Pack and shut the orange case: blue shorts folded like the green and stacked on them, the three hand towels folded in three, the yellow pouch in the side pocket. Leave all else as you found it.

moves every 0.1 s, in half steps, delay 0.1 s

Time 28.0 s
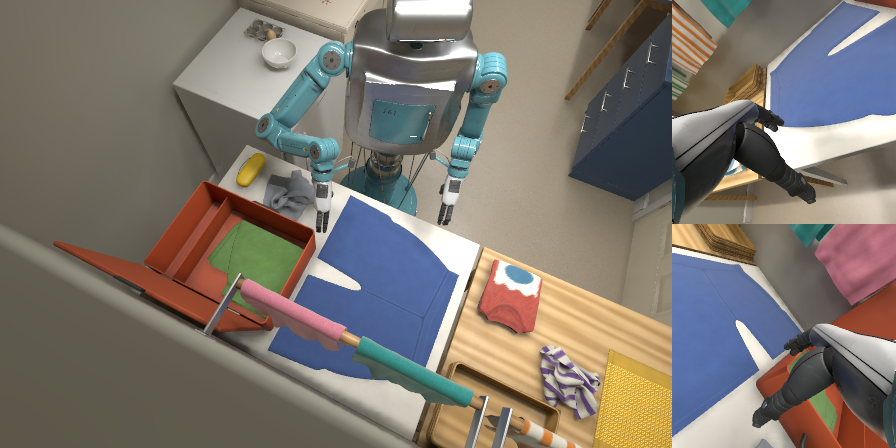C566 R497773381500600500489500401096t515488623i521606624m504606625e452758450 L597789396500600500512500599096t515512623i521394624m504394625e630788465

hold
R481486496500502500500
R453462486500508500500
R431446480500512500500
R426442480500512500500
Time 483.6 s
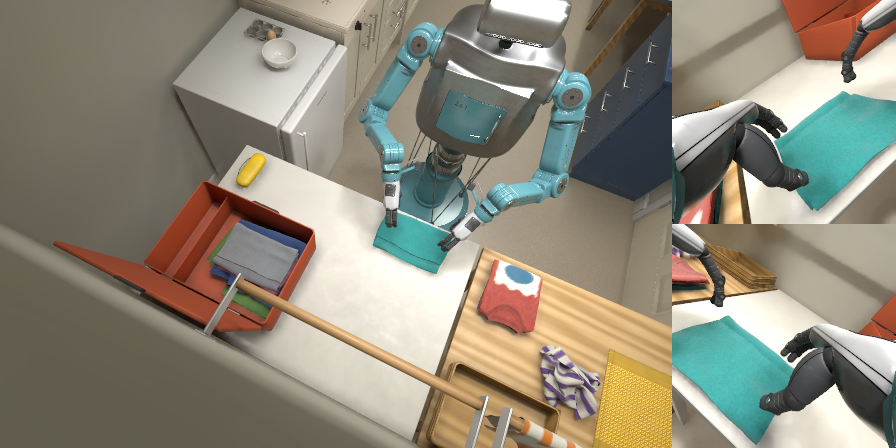C566 R559798393520596481473487405070t515504624i521589625m504589625e541782491 L601798373473596504557513581070t515496624i521411625m504411625e691780418

R518524525485504522500 L509524528474496498500
R518524525485504522500 L509524528473496497500
R519524523485504522500 L509524528473494497500
R519524523485504522500 L508524529474494498500
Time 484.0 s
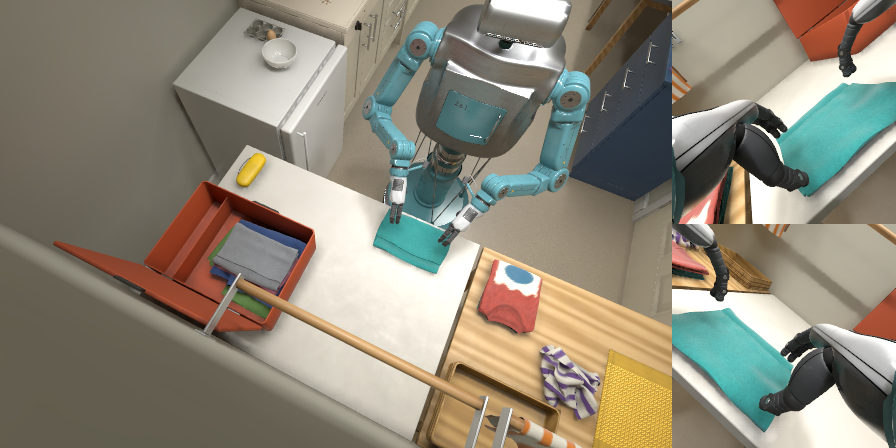C566 R562802398504595471473473408070t515504624i521589625m504589625e546786501 L603802378475596485555527579070t515496624i521411625m504411625e695785428

R519524523485504522500 L508526529474496498500
R518526525487504520500 L509526528474496498500
R513528521488504516500 L508526524479496499500
R509528511492502509500 L505528515486498500500
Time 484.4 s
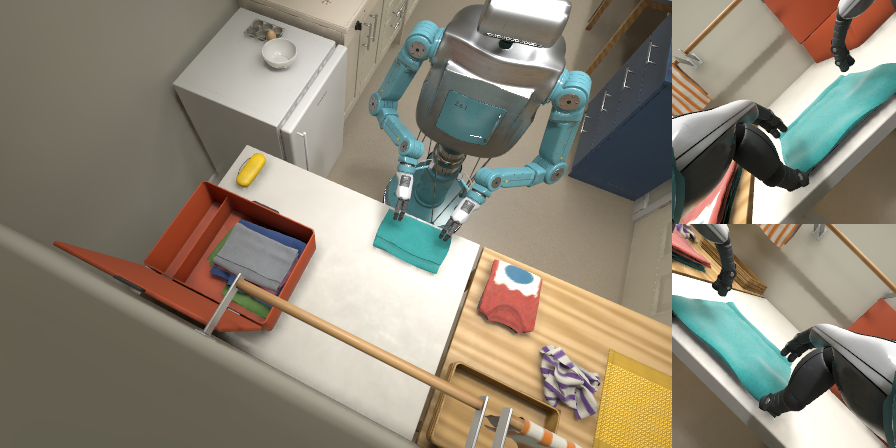C566 R565807402490592461475460412070t515504624i521589625m504589625e553789510 L605807383476592468553540575070t515496624i521411625m504411625e698788438

R503530506493500504500 L502530507493500502500e510502515
R502532504 L503532503496500502500
R502532504496500502500 L503532503497500503500
R502530504494500500500 L502532504497500503500
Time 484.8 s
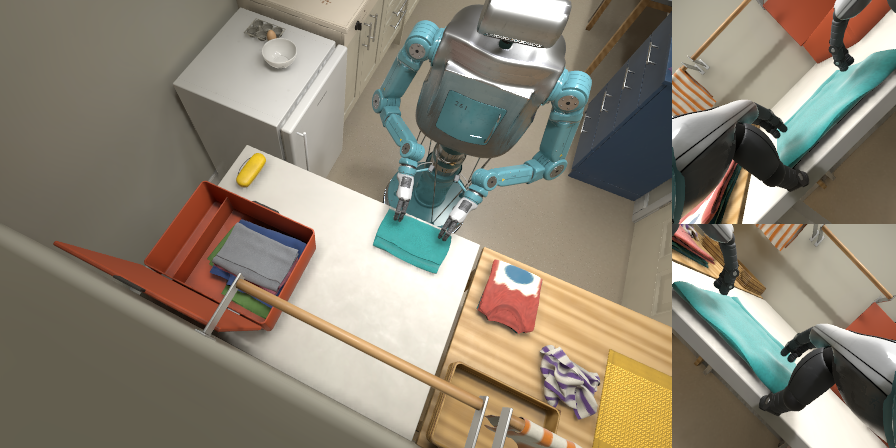C566 R566814403488590458476456413070t515504624i521589625m504589625e555790514 L606814384475590464552544573070t515496624i521411625m504411625e700789442

R502530504494500500500 L502530504497500503500
R502530504496500502500 L503530503496500502500
R504526507492500503500 L504524507492500506500
R506518514485502505500e525502532 L508518515486500509500
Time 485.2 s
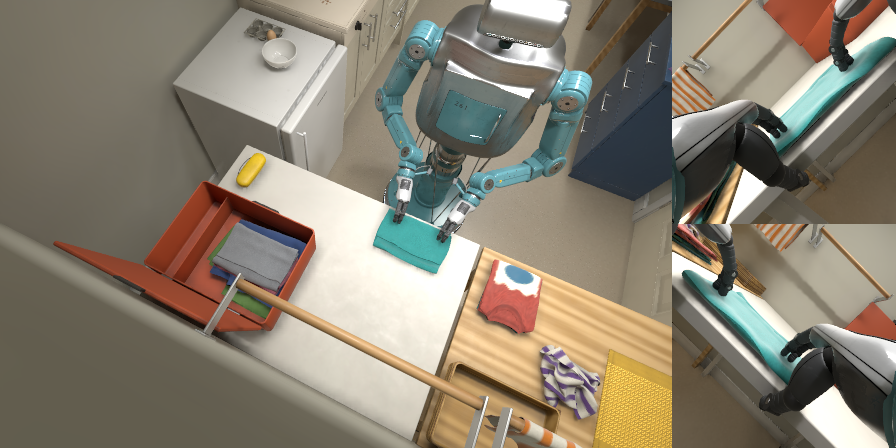C566 R566819404487588454477452415070t515504624i521589625m504589625e559791518 L606819385472588461551548571070t515496624i521411625m504411625e701789447

R511512521479502505500e538502541 L511512521483500512500
R512510522478500506500e552500544 L509510522482500513500
R511510521478500506500e562498542 L511510521481500515500
R511510521478500506500e562496536 L509512522481500515500
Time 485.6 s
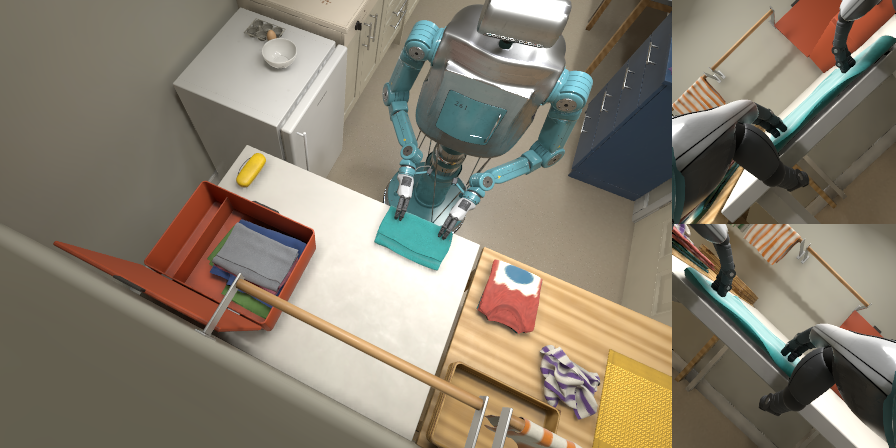C566 R568821407483579441479439424071t515504624i521590625m504590625e569791526 L608821389464579450546561565071t515496624i521410625m504410625e702790459

R509512522478500506500e553496531 L511512524481500512500i500501501m501501501e492498561
R511512521480500506500e523496522 L509512522482500511500e503496532
R512512519480500506500 L509512520483500512500
R509510520479500505500m501499500 L509512520482500513500i500502500m500502500
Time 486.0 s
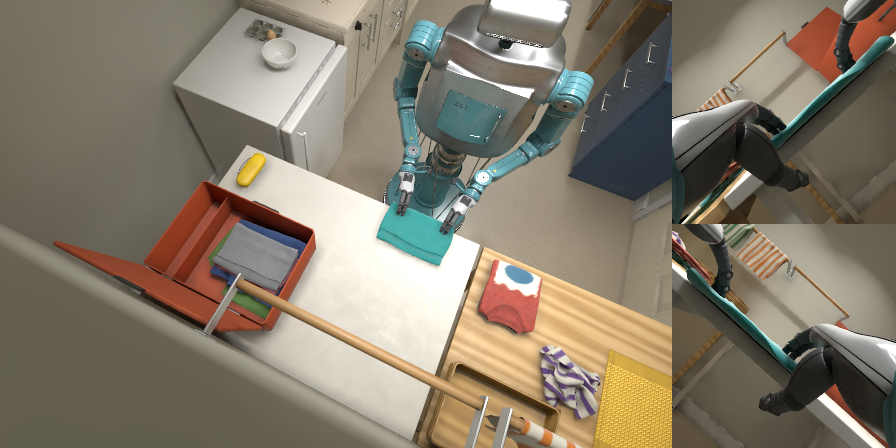C566 R570823412480569430481427434071t515504624i521590625m504590625e573790531 L610823393458569441540573556072t515496624i521409626m505409626e702789467

R508508518479500505500i500498501 L508510518483500512500
R505504510m501498501 L503506511490500507500i500503500m500503500
L502502504
Rm500497500
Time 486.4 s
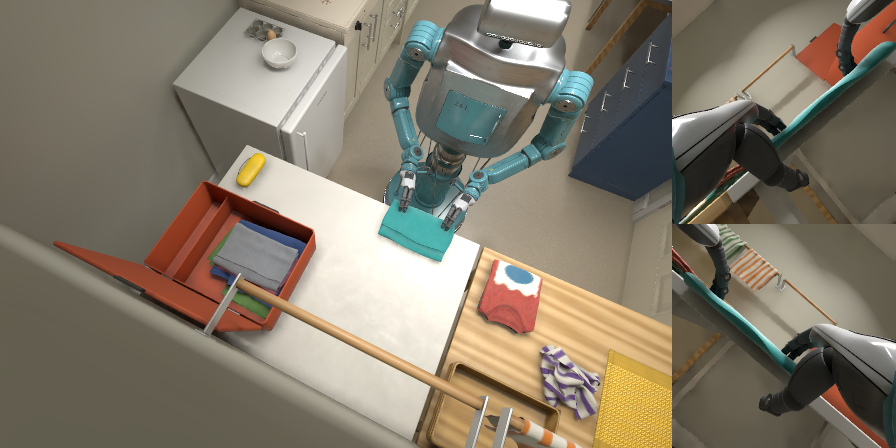C566 R571824414479561424483421441071t515504624i521590626m505590626e567789530 L610824395454561436536579550071t515496624i521410626m504410626e705789463

Ri500498500 Lm500503499
hold
Li500503500
Rm499498500
Rt500505501i500498500m499496500 Lt500496500i500503500m500504500
R500498500t500507501i500497500m500495500 L500500497t500494500i500505500m500505500
R499498499 L500498497
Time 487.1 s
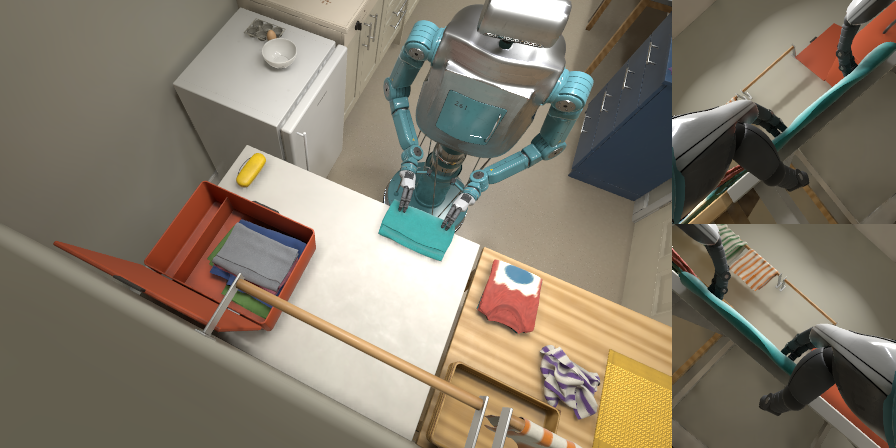C566 R571823414479562424483421441066t515507625i521588626m504588626e567789530 L610824395454561436536579550066t515493624i521412625m504412625e705789463

R500496497t500504500i500496500m500495500 L498496496t500495500m500505500
R500496497m500495500 L499496499t500495500i500505500m500505500
R500496497t500503500i500496500m500495500 L499496499m500505500
R500496497t500503500i500496500m500495500 L499496499t500496500i500505500m500505500
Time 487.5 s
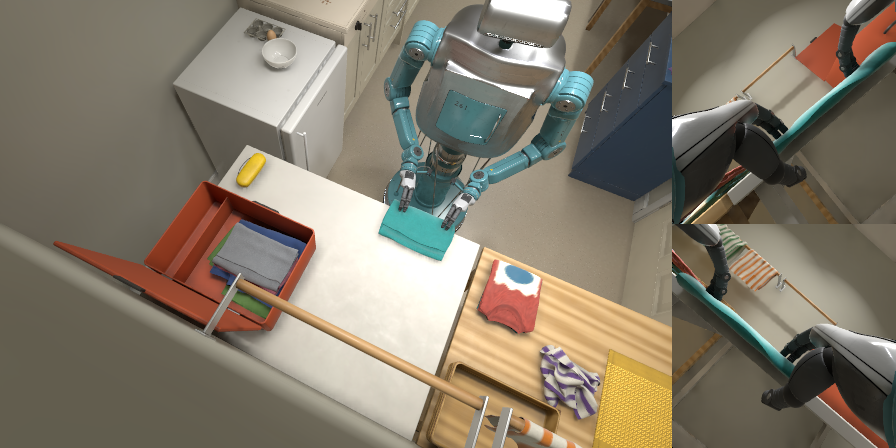C566 R571823413479562424483421441058t515512625i521585626m504584626e567789530 L610823395454561436536579550056t515487624i521416625m504416625e705789463

R500496497t500503500i500496500m500494500 L498496496t500496500i500505500m500505500
R499496499t500503500i500496500 Lt500496500i500505500m500505500
R499496499t500503500i500495500m500494500 L500496497t500496500i500505500m500505500
R500496497t500503500i500495500m500494500 L499496499i500505500m500505500
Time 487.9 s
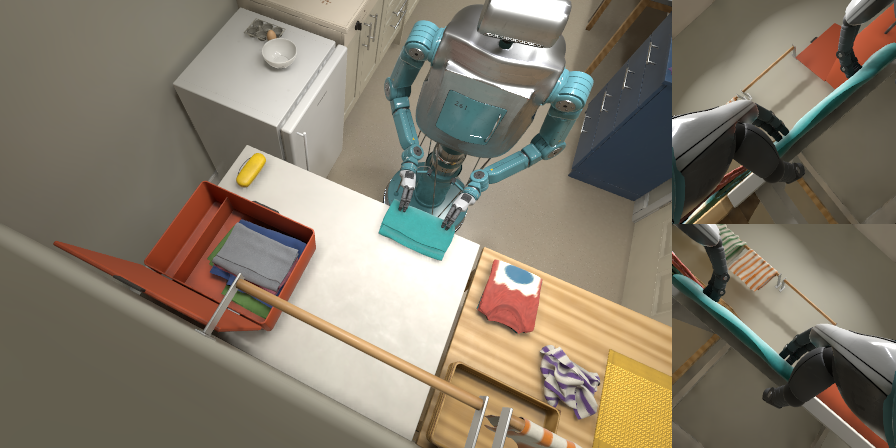C566 R571822413479562424483421441050t515515625i521581626m504580626e567789531 L610822395454562436536579550048t516483624i521420626m504420625e705789464

R500496497t500504500i500495500m500494500 L499496499t500497500i500505500m500505500
R500496497t500504500i500495500m500494499 L497496497t500497500i500506500m500505500
R501496499t500504500i500494500m500493499 L499496499t499497500i500506500m500505500
R501496499t500504500i500494500m500493499 L499496499t499497500i500506500m500505500
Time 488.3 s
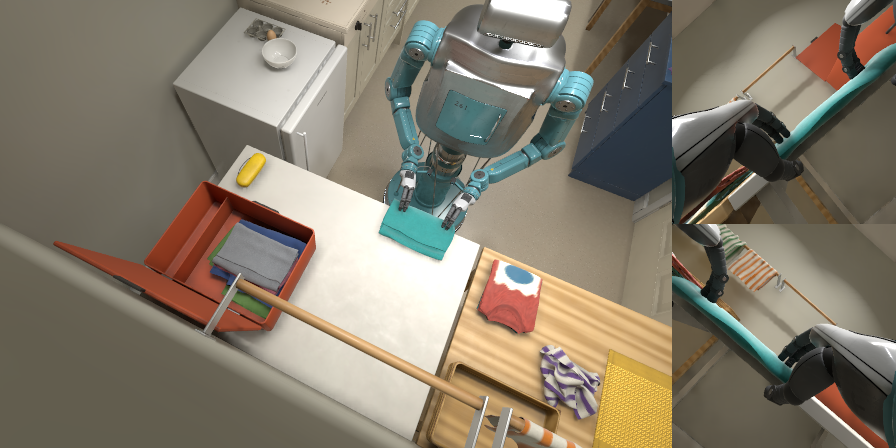C566 R571821412479562424483421441041t515519625i521575626m504574626e568789531 L610821394454562436536579550040t516480624i521425626m504425626e705789464

R500496497t500504500i500494500 L499496499t500497500i500506500m500505500
Rt500505500i500493500m500494500 Lt500496500i500507500m500506500
R499496499t500505500i500493500m500494500 L499496499t500496500i500507500m500506500
R499496499t500505500i500493500m500494500 L499496499t500496500i500508499m500506499
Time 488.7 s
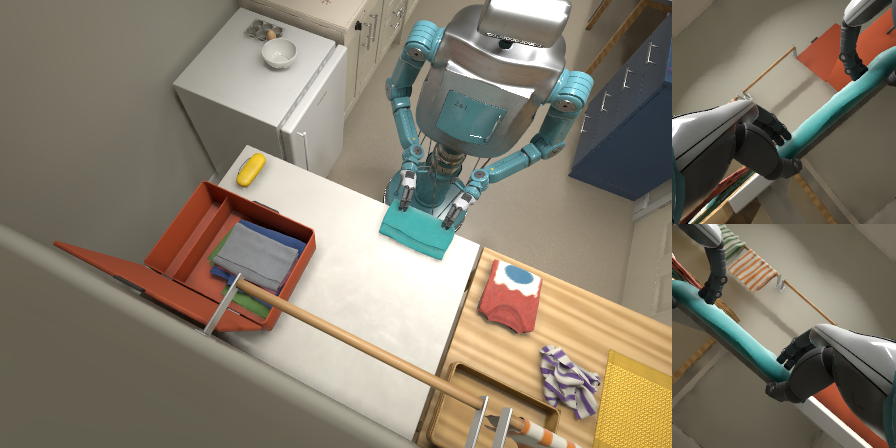C566 R571820412479562424483421441030t515524625i521569626m504569626e568789531 L609820394454562436536579550030t515476624i521431626m504430626e705789464

R500496497t500505499i500492499m500494499 L497496497t500496500i500508499m500506499
Rt500506499i500492499m500493499 Lt500496500i500508499m500506499
R500498497i500492499 L500496497t500496500
R499496499i500493499m500494499 L500496497t500495500i500506500m500505500
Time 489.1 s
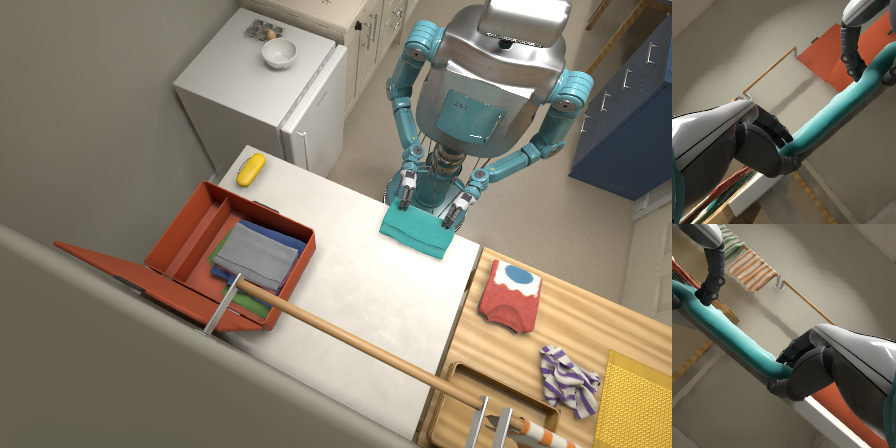C566 R571819411479562424483421441020t516528624i521563626m504564626e569789530 L609819394454561436536579550021t515472625i521438626m504435625e704789464

R499496499t499504500i500497499m500494499 L499496499t500495500i500506500m500505500
R500498497t499505500m500494500 L497496497t500495500i500506500m500505500
R500498497t499505500m500494500 Lt500494500i500508499m500506500
R500496497t499506500m500494500 L500498497t499494500i499508499m500506500
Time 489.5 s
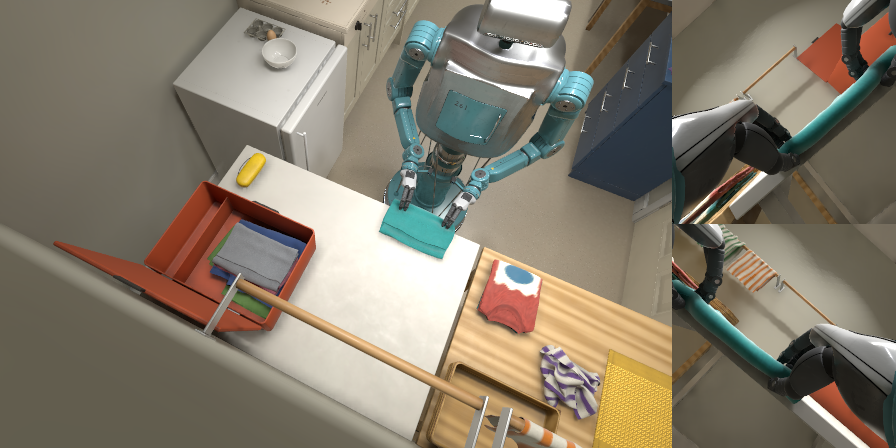C566 R571818411479562424483421441015t516530625i522561626m504560626e569790530 L609818394454562436536579550014t516469625i522443627m504439626e704789465

R500498500t499507499m500493499 L499498499i499509498m500507499
Rt499508499m500498499 Lt499497499i499503499m500508499
R500502500t499505499m501496498 Lm500508499
Rt501515495i499491497m501492496 Lt500492498i500504499m500503498
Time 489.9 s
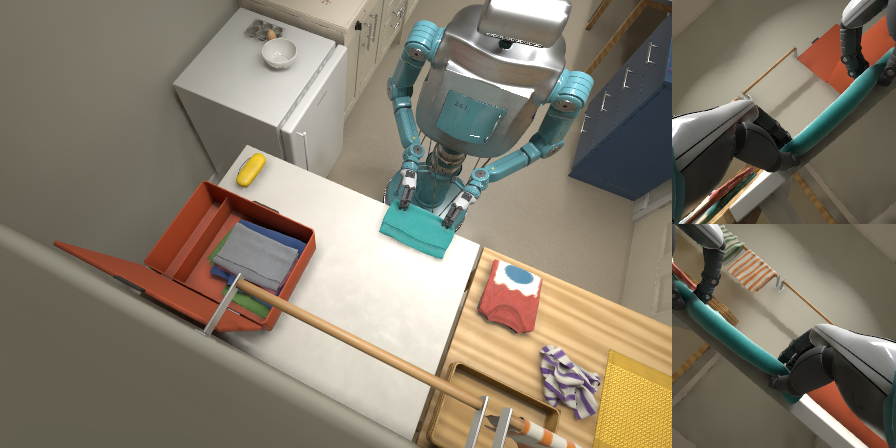C566 R571818411479562424483421441012t515533625i522562626m504559627e569789531 L608817394454562436536579550011t515470626i521445626m504443627e704789465

Rt502524490i499484494m501488494 Lt501480494i499512496m500506496
Rt503531486i499480492m501486494 Lt502470489i498520492m500509494
Rm501486494 Lt503466485i498523489m501511494
Ri498483493
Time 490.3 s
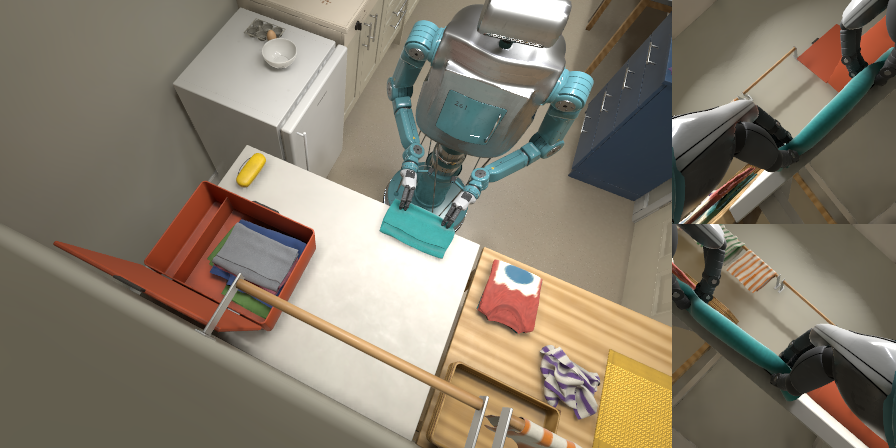C566 R571817411479561424483421441006t516537624i523557625m505558626e569789531 L608817394454561436536579550004t518465625i525447626m504445625e704789465

hold
hold
Lt503470486
R499500499 L501500496
R497486494507500498500e521500504 L501488490507498496500i498523489
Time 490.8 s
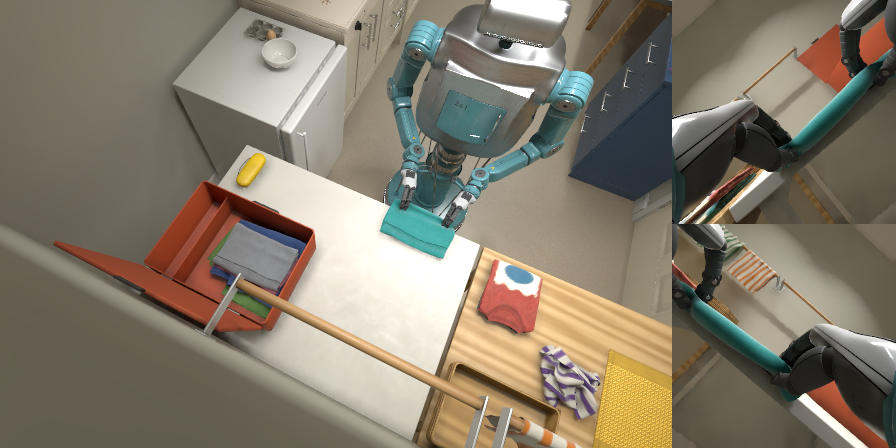C566 R571817411479561424483421441005t516537624i521558625m505557626e569790531 L608817394454562436536579550003t516464624i521446626m505445625e704789465

R493470490514502497500e540500504 L498472484512496493500e475502542
R490458488515504495500m500487494e534500499 L497458483512496493500e478502526
R490454488513504495500e495502490 L495454485511496491500e497502489
R493456488514504497500 L497456486512496490500e507504463
